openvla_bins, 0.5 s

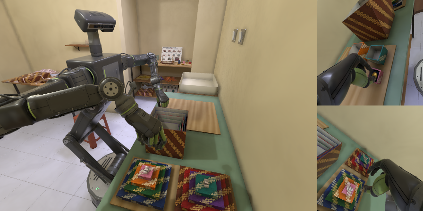R -28 130 485, -1 88 48, 97 13 -22, 38, tips 15 20 124, 24 74 126, 6 73 125, -10 40 66, -22 39 60. L 19 30 1070, 0 88 47, -53 -40 75, 5, tips 15 -32 124, 15 -61 125, 7 -44 75, -10 -40 66, -22 -39 59. Base. Camera 581, 0 -88 -47

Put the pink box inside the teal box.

128 128 128 128 128 128 100 128 128 128 128 128 128 128 128 128 128 128 128 128 128 128 128 136 132 128 128 128 15 128 128 128 128 128 128 128 128 128 128 128 128 128 128 128 128 128 128
